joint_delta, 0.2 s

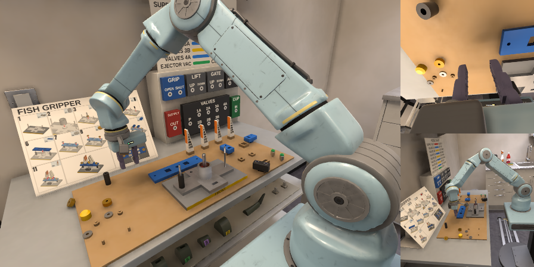R joints -7 44 24 92 -37 58 19, 572 214 98, -2 0 -100, 9 -100 0, 33. Torso joints 515. Base. Camera -29 343 410, 76 -53 -37, -59 -80 -6

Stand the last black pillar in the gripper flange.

R456578488354476573454500
